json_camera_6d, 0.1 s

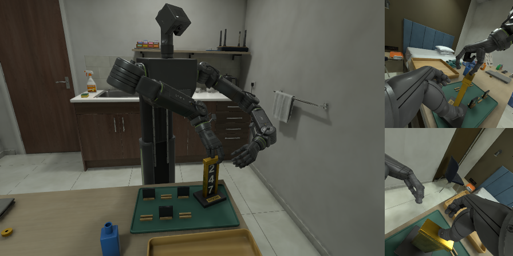R 92 120 807, 10 91 41, 50 31 -81, 34, tips 12 16 104, 20 62 105, 6 62 105, -8 33 54, -18 33 49. L 177 125 874, -86 45 22, 12 -25 96, 60, tips 13 -3 104, 18 -75 106, 3 -75 105, -10 -76 102, -24 -78 91. Base. Camera 598, 2 -94 -34
{"right": {"position": [0.092, 0.120, 0.807], "rotation": [0.861, -0.283, 0.421, 0.498, 0.308, -0.811], "gripper": 0.034, "thumb": [0.012, 0.016, 0.104], "index": [0.020, 0.062, 0.105], "middle": [0.006, 0.062, 0.105], "ring": [-0.008, 0.033, 0.054], "little": [-0.018, 0.033, 0.049]}, "left": {"position": [0.177, 0.125, 0.874], "rotation": [-0.491, -0.856, -0.162, 0.116, -0.248, 0.962], "gripper": 0.060, "thumb": [0.013, -0.003, 0.104], "index": [0.018, -0.075, 0.106], "middle": [0.003, -0.075, 0.105], "ring": [-0.010, -0.076, 0.102], "little": [-0.024, -0.078, 0.091]}, "base": [0.000, 0.000, 0.000]}

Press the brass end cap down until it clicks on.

{"right": {"position": [0.091, 0.131, 0.811], "rotation": [0.862, -0.283, 0.421, 0.498, 0.308, -0.811], "gripper": 0.034, "thumb": [0.013, 0.016, 0.104], "index": [0.020, 0.062, 0.105], "middle": [0.006, 0.062, 0.105], "ring": [-0.008, 0.033, 0.055], "little": [-0.018, 0.033, 0.049]}, "left": {"position": [0.177, 0.125, 0.875], "rotation": [-0.492, -0.856, -0.162, 0.116, -0.249, 0.962], "gripper": 0.060, "thumb": [0.013, -0.003, 0.104], "index": [0.018, -0.075, 0.106], "middle": [0.003, -0.075, 0.105], "ring": [-0.010, -0.076, 0.102], "little": [-0.024, -0.078, 0.091]}, "base": [0.000, 0.000, 0.000]}
